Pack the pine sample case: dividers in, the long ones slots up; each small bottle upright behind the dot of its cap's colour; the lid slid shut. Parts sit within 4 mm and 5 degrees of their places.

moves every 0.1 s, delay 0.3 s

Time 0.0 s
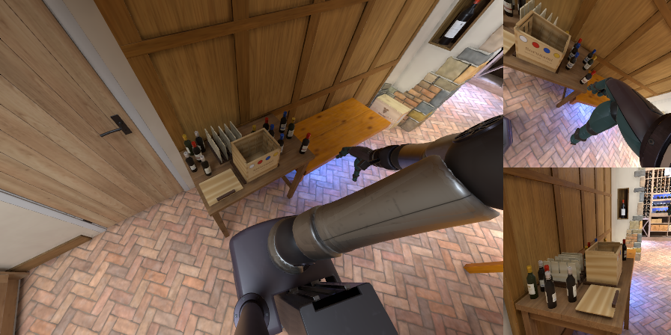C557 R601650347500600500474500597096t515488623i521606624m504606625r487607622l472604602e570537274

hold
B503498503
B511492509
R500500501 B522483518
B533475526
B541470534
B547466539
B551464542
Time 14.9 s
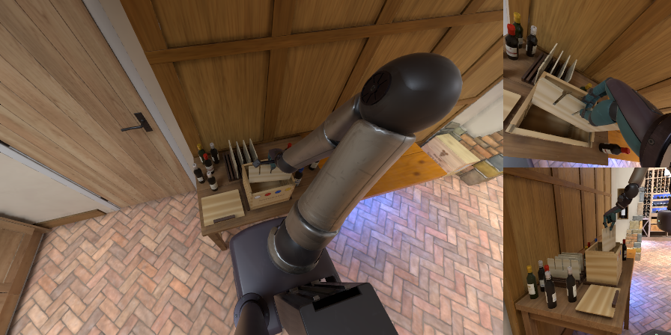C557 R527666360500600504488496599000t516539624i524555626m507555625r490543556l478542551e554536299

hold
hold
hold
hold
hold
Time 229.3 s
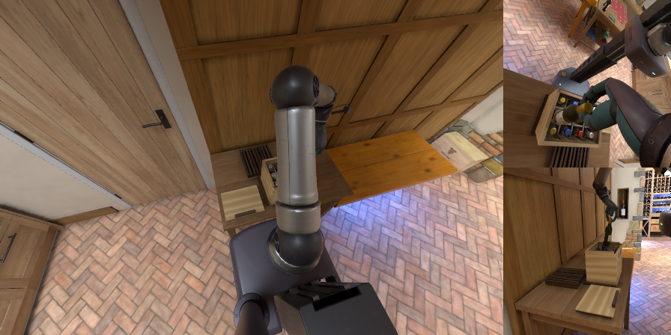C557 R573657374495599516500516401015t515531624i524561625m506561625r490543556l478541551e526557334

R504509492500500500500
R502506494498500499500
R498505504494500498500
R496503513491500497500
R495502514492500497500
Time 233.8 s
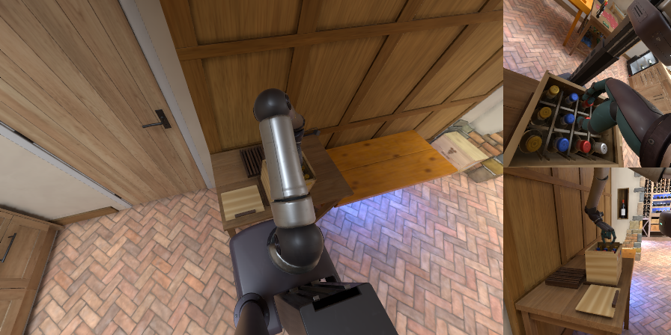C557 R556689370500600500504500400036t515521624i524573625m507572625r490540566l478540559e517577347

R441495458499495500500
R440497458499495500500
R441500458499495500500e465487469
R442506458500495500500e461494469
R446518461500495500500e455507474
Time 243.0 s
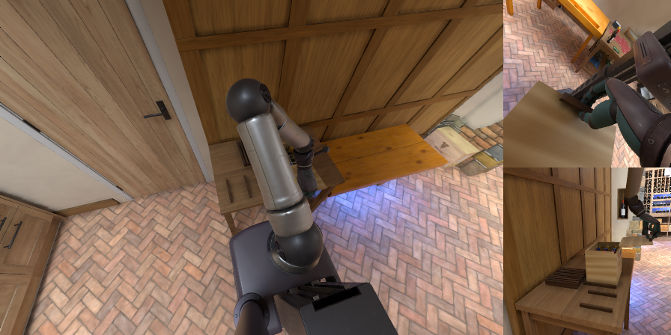C556 R563678334500600500527500404010t516534624i523559625m508559625r489543556l478542551e500562335

hold
hold
hold
hold
Rt504530487i498488496m497486494
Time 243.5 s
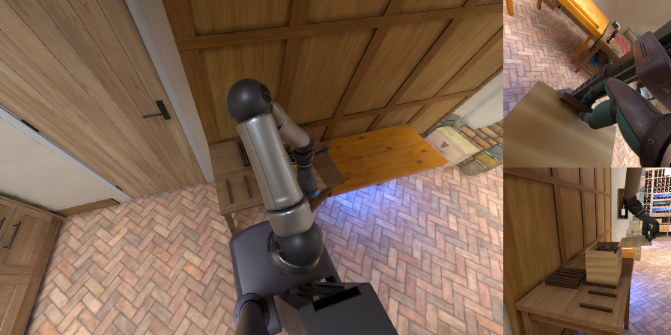C557 R563679333500600500527500404010t516534624i523559625m508559625r489543556l478542551e501562331

hold
hold
R499506500501502499500i498487495m500488495
R498513501501505497500
R497518503501507496500
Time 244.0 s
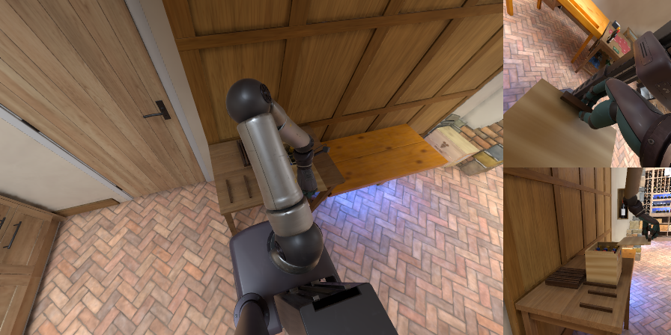C557 R563679333500600500527500404010t516534624i523560626m505558625r489543556l478542551e501562331

R497520503500507496500t502529488m500489495
R498519502501505498500
R499518500501503499500
R500517499t502528488i498488495m500490495
R500516498
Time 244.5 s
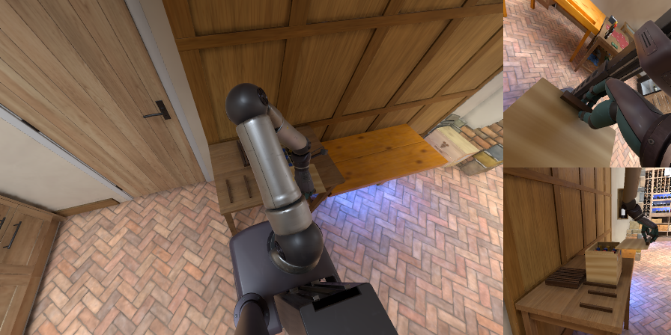C557 R563684334504600500520499402010t517534624i524559625m505558625r489543556l478542551e500566334

R501512499
R500507499
R498501501501497500500t501530487i498487495m500489495
R495499503501494500500
R498499504501493501500
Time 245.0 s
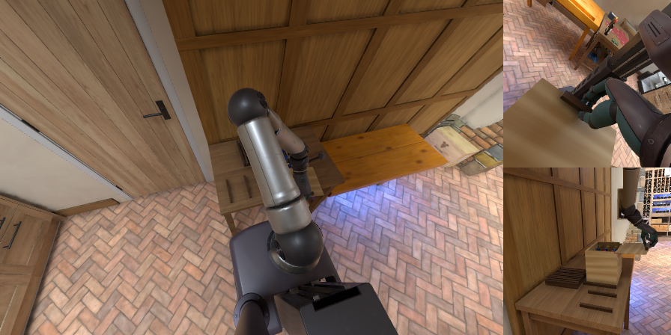C557 R562691334504600500518500402010t516534625i524559625m506558625r489543556l478542551e500571338

R502500505501493501500
R507501505500493501500
R508503505500494502500
R508505503500496503500
R506506502500498503500
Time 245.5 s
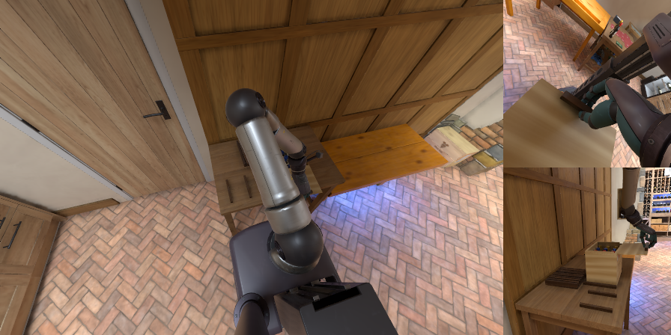C557 R562691336504600502525501403010t516534624i524559625m506558625r489543556l478542551e499571338

R504505500
hold
R501501498
Rt501528487m499487494
hold
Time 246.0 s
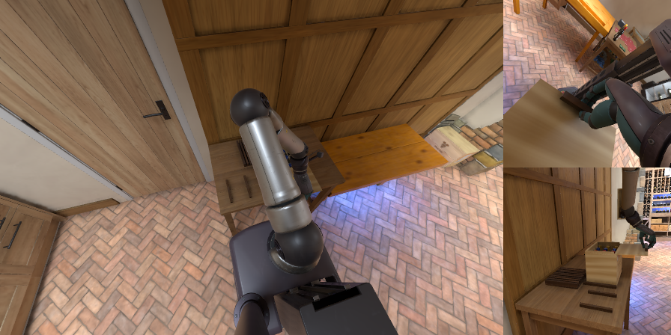C557 R564693337500600501530501404010t516534624i524560625m506559625r489543556l478542551e502572339

hold
hold
Rt502530487i498486495
hold
Rt502531486m499486493
hold
Rt501530487i497487495
Rm500487494
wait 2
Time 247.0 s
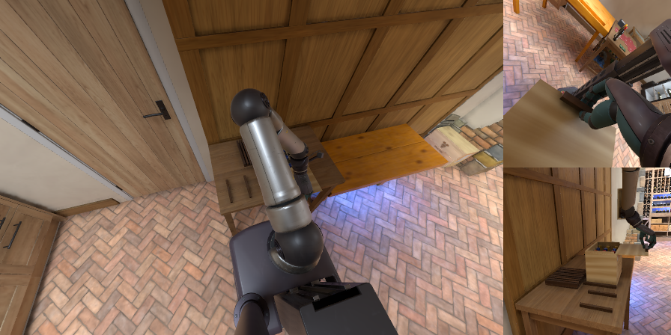C557 R564693337500600501530501404010t515534624i525559625m505559625r489543556l478542551e502573340

R500501500500502501500
R500501501499503501500
R499501504
R499500507
R497500510500501500500
R497500510
R498500508
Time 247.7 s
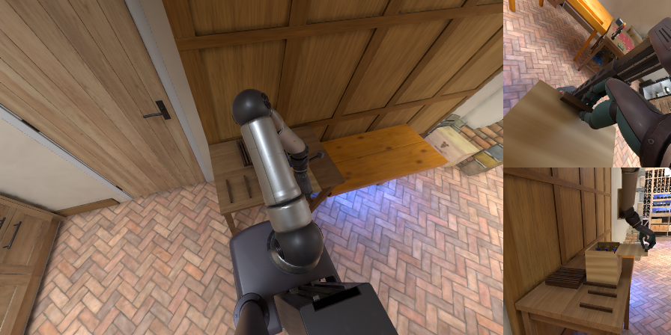C557 R563694338500600500527500404010t514534624i524559625m505559625r489543556l478542551e503573341

Rt502529488
hold
hold
hold
R498499510t502528488
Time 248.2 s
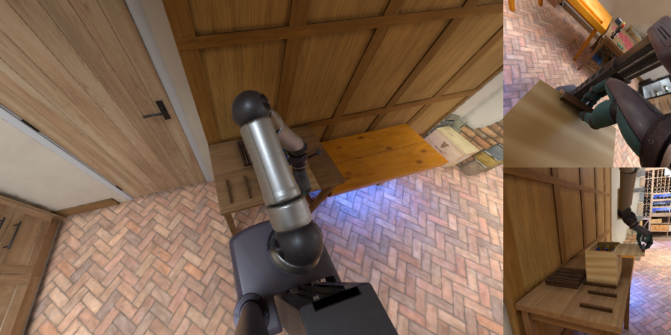C557 R562694341500600500527500404010t514534624i524559625m505559625r489543556l478542551e502574341

R494499522t502527488
R491499534m501487494
R489499541
R488499544
R488499546
R487499546
